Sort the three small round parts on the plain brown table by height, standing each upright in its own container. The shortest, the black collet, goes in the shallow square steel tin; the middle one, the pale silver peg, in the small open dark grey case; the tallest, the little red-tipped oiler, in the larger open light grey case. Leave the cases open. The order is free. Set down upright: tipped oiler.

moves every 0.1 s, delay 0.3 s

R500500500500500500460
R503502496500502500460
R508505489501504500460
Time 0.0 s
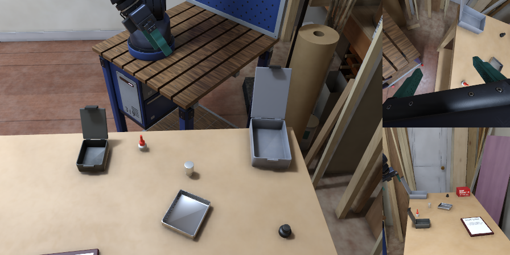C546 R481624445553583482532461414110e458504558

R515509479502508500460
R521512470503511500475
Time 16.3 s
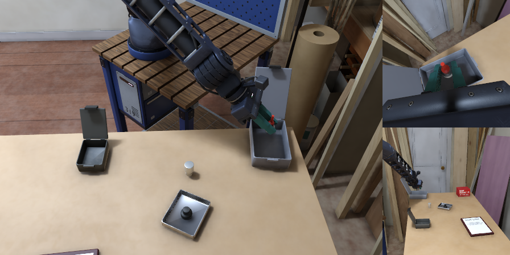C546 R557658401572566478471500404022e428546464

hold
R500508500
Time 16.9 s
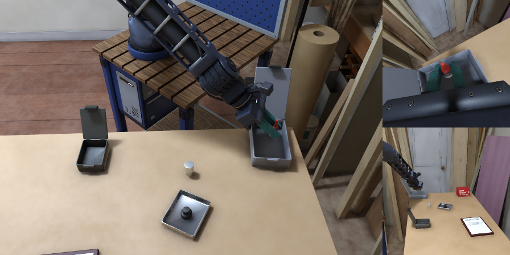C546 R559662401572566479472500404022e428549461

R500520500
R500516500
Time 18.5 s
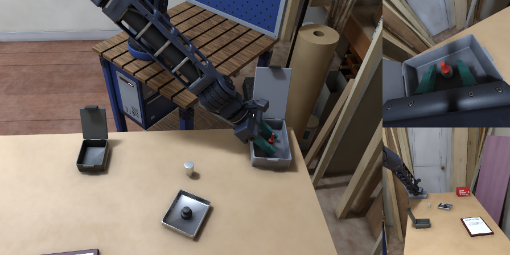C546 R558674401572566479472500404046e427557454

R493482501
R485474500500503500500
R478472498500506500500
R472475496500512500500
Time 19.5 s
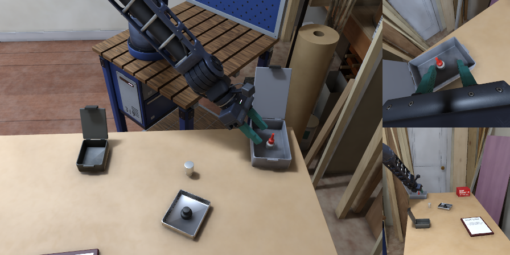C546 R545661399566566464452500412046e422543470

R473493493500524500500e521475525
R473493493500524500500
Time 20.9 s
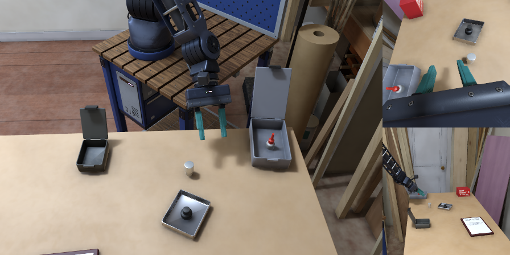C546 R511655390507566425400500491046e445523489

R481511489500517500500
R487511490500514500500
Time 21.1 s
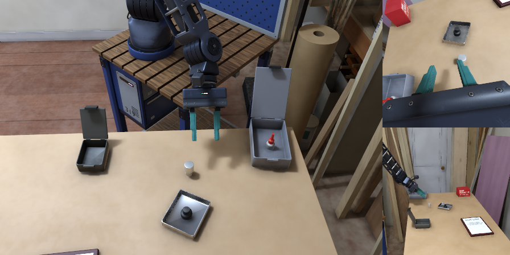C546 R506656388497566425400500504046e447524488

R491510492500510501500
R496507495500506501500
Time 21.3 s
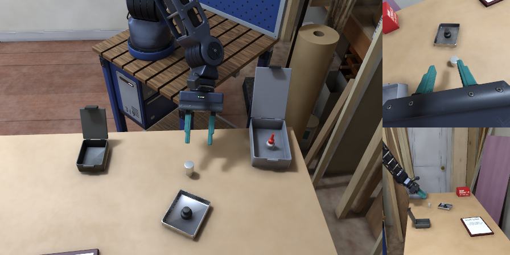C546 R502657386488566426401500516046e447525485

R499504498500503500500
hold
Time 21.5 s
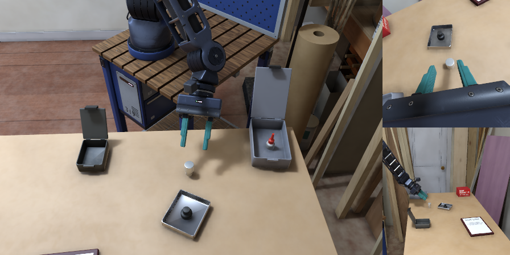C546 R500659385482566427403500524046e448527482

hold
hold
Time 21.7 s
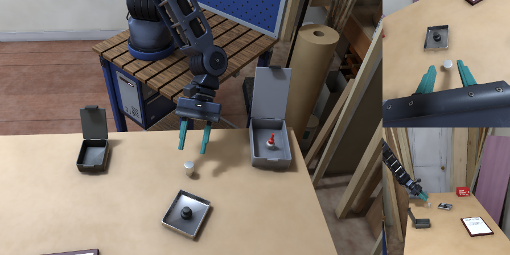C546 R499661384479566428404499527046e449528480

R498508494500500500510
R496515489
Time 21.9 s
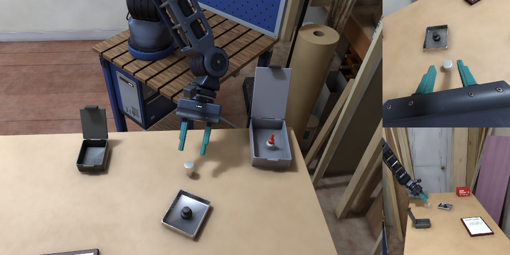C546 R499661384479566428404500527046e448528480

R495522485
R496522486
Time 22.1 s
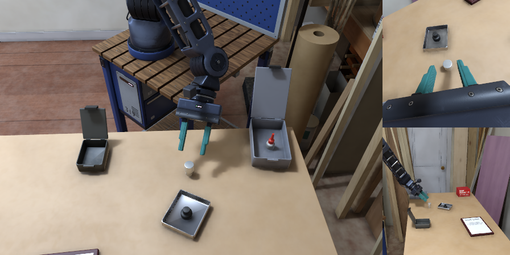C546 R499661384479566428404500527046e448528480

R497518487
R497514490
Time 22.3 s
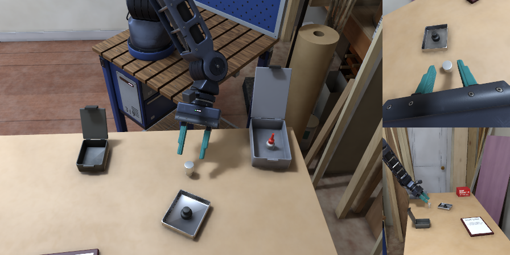C546 R498665381479566428404500528056e448531476

R498508494
hold
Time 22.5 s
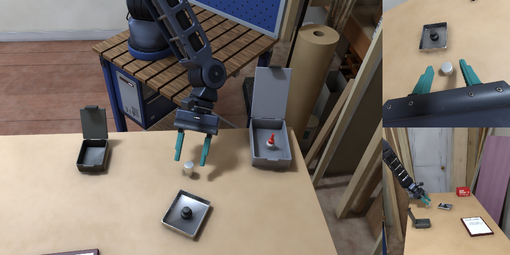C546 R498668379479566428404500528056e447534472

hold
R500500500
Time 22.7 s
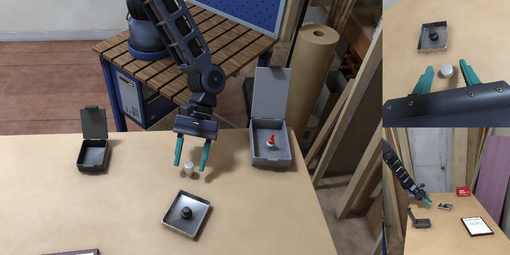C546 R497670377479566428404500527056e447536470

hold
R500500500500500500464
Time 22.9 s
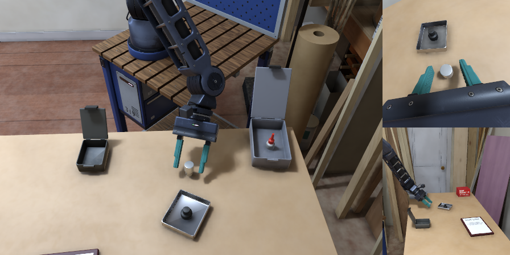C546 R497671377479566428404500527056e447536470

hold
hold
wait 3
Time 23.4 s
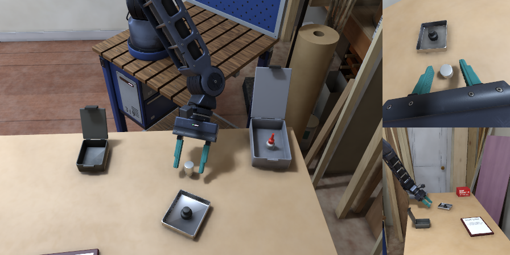C546 R497671377479566428404500527042e447536470

hold
hold
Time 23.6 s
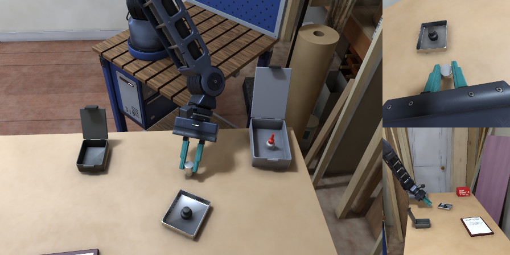C546 R497671377479566428404500527024e447536470

R500491500500500500490
R497481501
R489472502499504500500
R478471504500508500500
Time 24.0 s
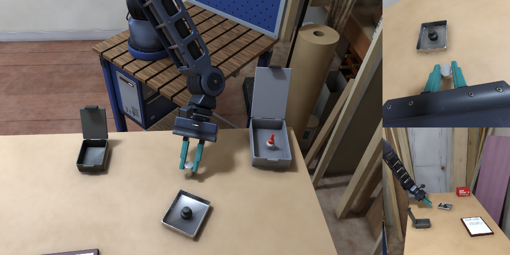C546 R497670377479566428404500527024e447536470

R467474505500514500500
R459478507500518500500
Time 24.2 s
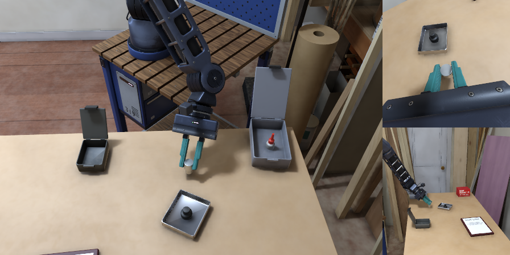C546 R496666377479566428404500528023e447533474

R456483508500522500500
R455486509500523501500
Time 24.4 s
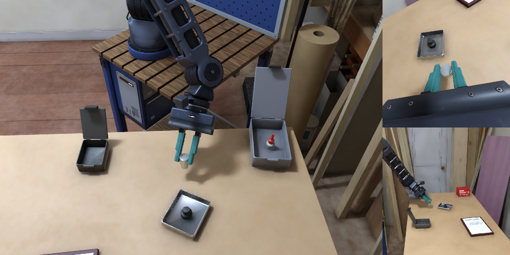C546 R491661378474566429406500535023e446529479

R457489509500524500500
R458490509500524500500
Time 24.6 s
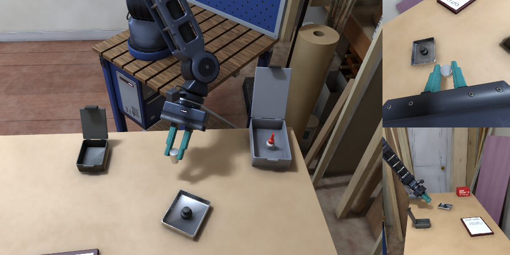C546 R484658379466566433411500546023e446527482

R459491508500524500500
R460492509500523501500
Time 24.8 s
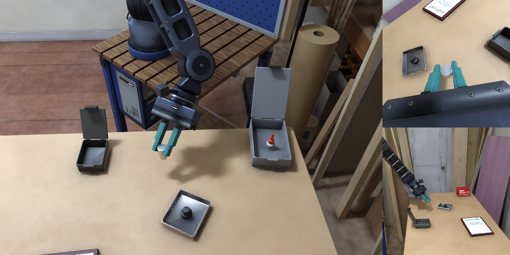C546 R476656381457566438418500557023e446526484

R461493509500523501500
R461493509500523500500
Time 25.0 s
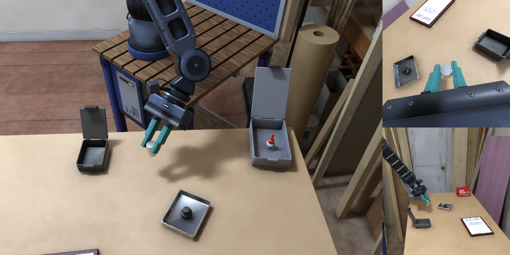C546 R469654383449566445427500569023e446526484

R460494509500524500500
R460496510500524500500
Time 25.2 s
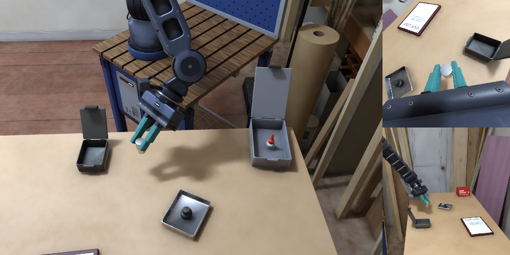C546 R462653384441565452437500578023e446526484

R459497510500523500500
R458499510500523500500
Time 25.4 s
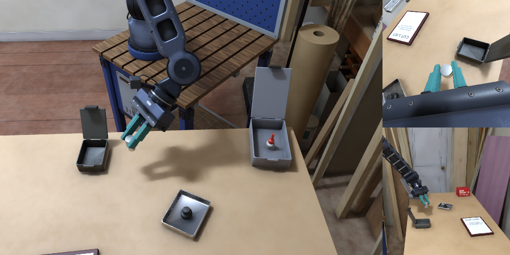C546 R455652386435566461448500586023e445526484

R458501510500522500500
R461505509501520501500e487509490
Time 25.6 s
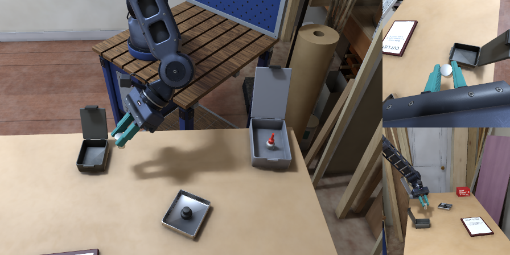C546 R449651388431566470461500592023e444526484

R466509509501518501500
R472513507500515500500
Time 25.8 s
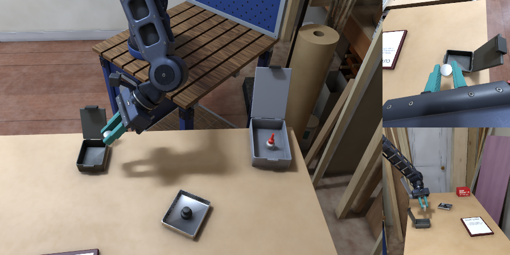C546 R441651389427566480474501596023e442527483

R480516505500511500500
R487518503
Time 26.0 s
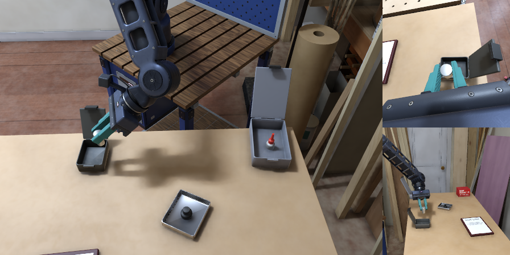C546 R435653391425565488484500599023e440529481

R494513501
hold
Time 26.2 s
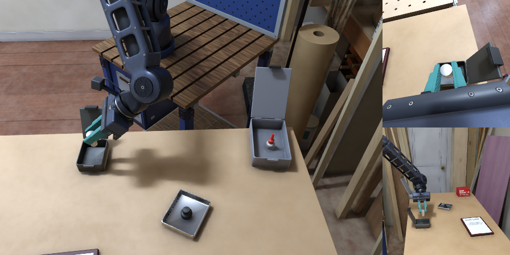C546 R431655392425566494492500600023e438531479

hold
hold
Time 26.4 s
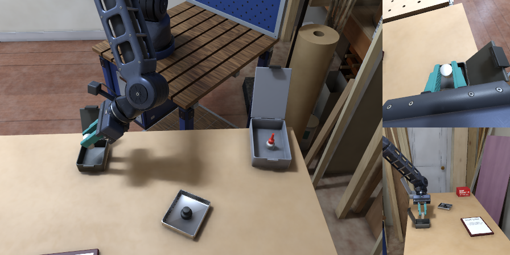C546 R429658393424565496494500600023e438532477

R500507500
R500514500
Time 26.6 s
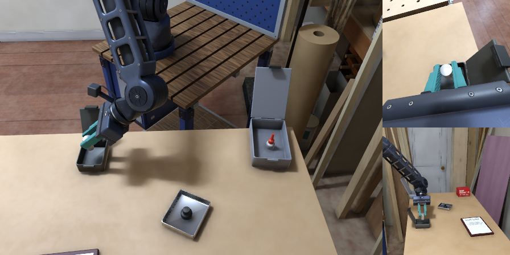C546 R429659393425565496494500600023e437532477

R500520500
R501521500
R500519500
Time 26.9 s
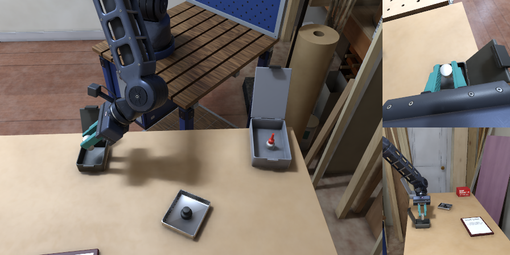C546 R429660393425565496494500600023e437533476

R500517501
R500512501
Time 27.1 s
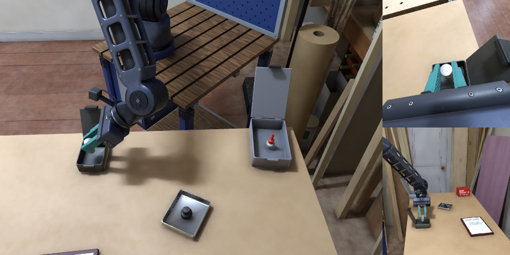C546 R430663393424565496494500600023e437535473

R500508500
R500505500
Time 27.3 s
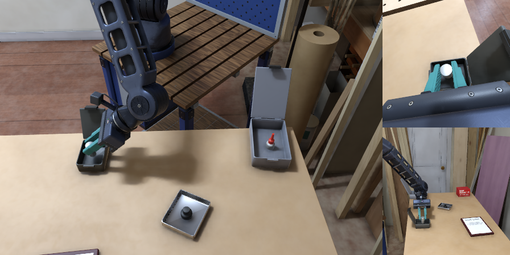C546 R430667393424565496494500600023e437537471

hold
hold
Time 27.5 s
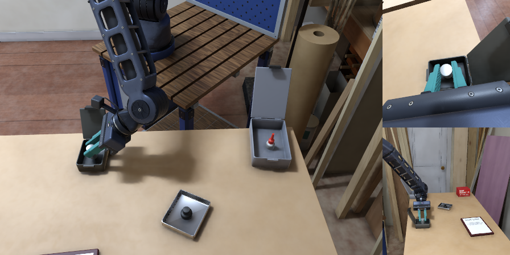C546 R430669393425565496494500600023e437537471

R501501500500501500524
hold
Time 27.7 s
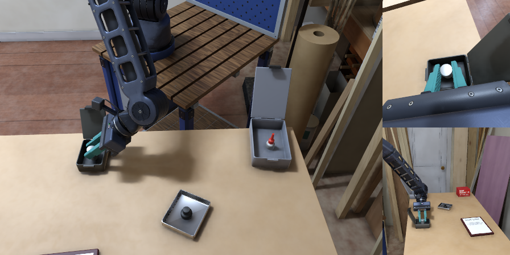C546 R429670393425565496494500600023e437538470

hold
hold
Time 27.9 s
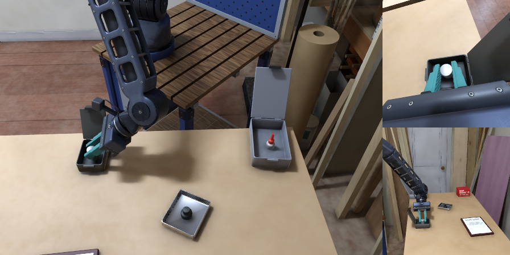C546 R429670393424565496494500600023e437538470

hold
hold
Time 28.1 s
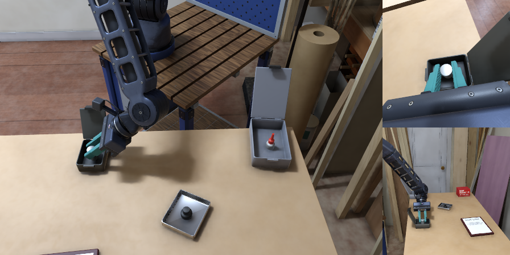C546 R430670393424565496495500600023e437538470

R500499500
hold
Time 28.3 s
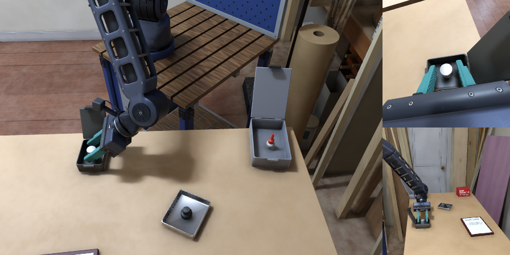C546 R430670393424565496495500600047e437538470

hold
hold
R502491500
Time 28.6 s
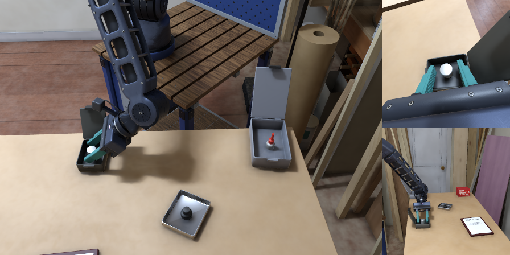C546 R430670393424565496495500600047e437538470

R506482501
R511469501
R514462501e505482521
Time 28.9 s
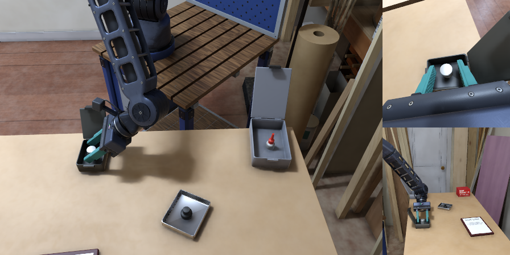C546 R430670393424565496495500600047e437538470

R518454501
R521451502500500500500
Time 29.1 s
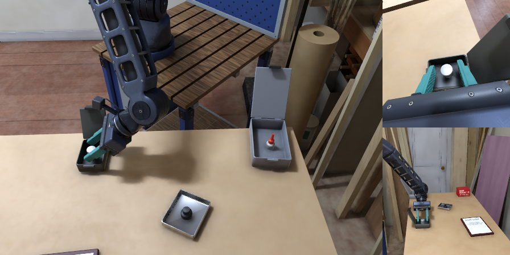C546 R431666393424565496495500600047e438535473

R523452502
R522457502
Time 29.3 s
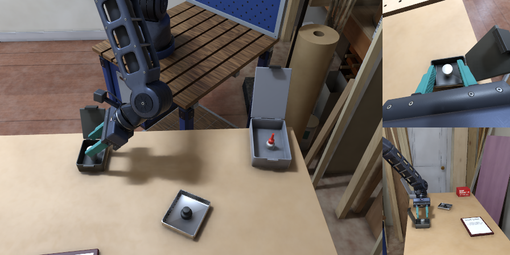C546 R433660393425565496495500600047e439532477

R519465501
R515472501
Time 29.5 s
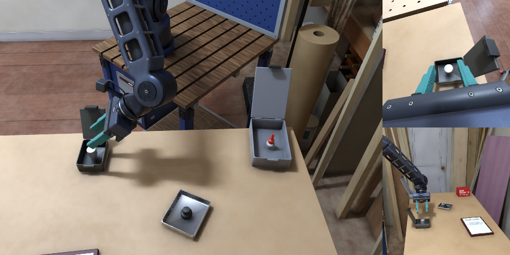C546 R437651393425566496495500600047e441528481

R509482500
hold
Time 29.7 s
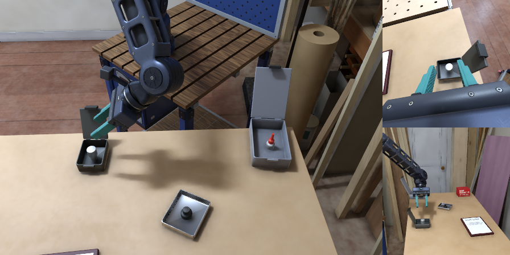C546 R441644393425566496494500600047e443526484

R501498500
hold
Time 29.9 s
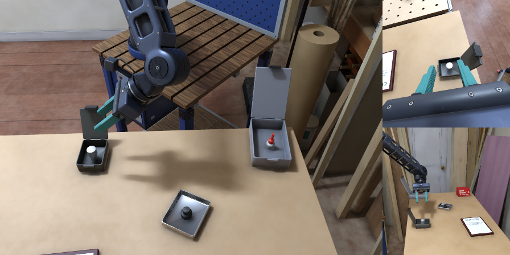C546 R443639393425566496494500600047e445525486

hold
hold
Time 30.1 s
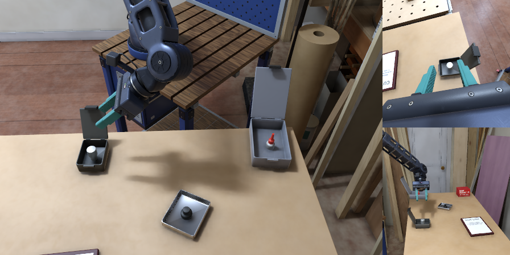C546 R444638393425565496495500600047e445525486

hold
hold
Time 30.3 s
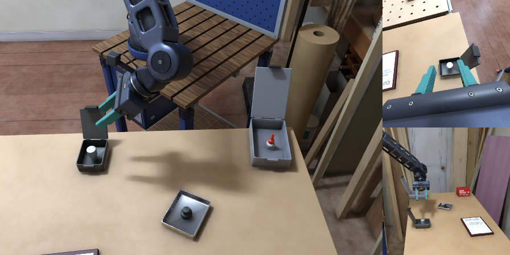C546 R444638393425565496495500600047e445525486

hold
hold
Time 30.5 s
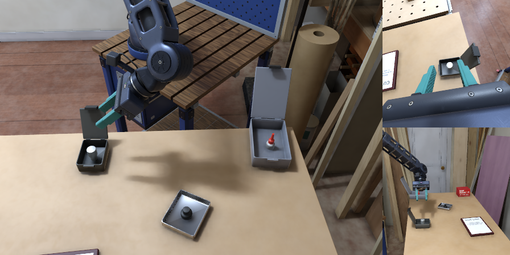C546 R444638393424565496495500600047e445525486

hold
hold
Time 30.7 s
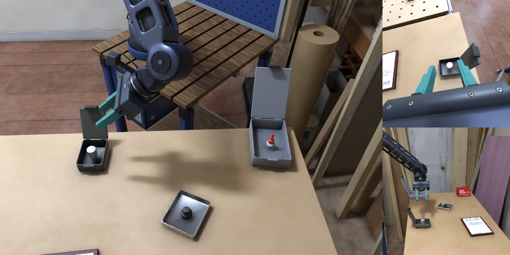C546 R444638393424565496495500600047e445525486

hold
hold
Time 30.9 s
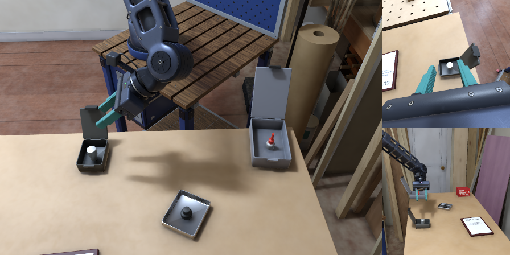C546 R444638393424565496495500600047e445525486

done
